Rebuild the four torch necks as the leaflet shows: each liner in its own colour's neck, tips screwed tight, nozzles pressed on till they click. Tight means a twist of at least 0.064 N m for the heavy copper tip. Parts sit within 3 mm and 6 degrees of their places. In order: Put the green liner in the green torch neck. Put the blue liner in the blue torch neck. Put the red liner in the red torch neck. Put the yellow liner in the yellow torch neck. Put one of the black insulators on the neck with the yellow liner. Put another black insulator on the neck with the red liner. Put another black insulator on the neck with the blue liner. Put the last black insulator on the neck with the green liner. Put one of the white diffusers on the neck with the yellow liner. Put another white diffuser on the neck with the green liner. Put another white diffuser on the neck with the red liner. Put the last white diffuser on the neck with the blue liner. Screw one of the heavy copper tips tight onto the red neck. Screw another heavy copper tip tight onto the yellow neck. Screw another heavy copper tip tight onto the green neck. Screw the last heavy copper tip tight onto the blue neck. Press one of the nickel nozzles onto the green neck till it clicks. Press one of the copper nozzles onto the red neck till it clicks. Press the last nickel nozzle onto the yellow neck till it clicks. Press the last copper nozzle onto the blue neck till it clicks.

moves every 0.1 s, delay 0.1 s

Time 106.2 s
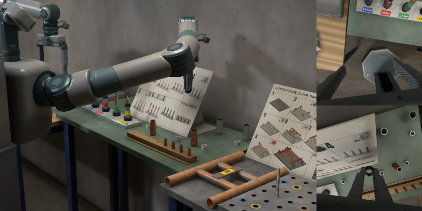C517 R525642774501600500527500404021e513593690 L380633813500600500583500444128e304559851

R440502537500497501500e496488535
R440503537e495488537
R440505537501498501500e494489540
R440506537501498501500e492489543
R441507537501497501500e490489545
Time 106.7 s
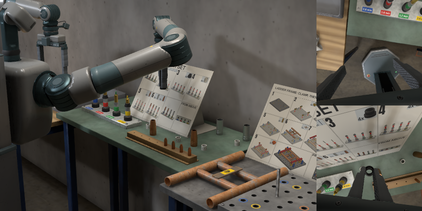C517 R499643791500600499530499405021e511587706 L380633813500600500583500444128e304559851

R441507537e487490548
R440506537501497500500e485491550
R440507537e482492552
R440507537501497500500e480493553
R441508537e477494553
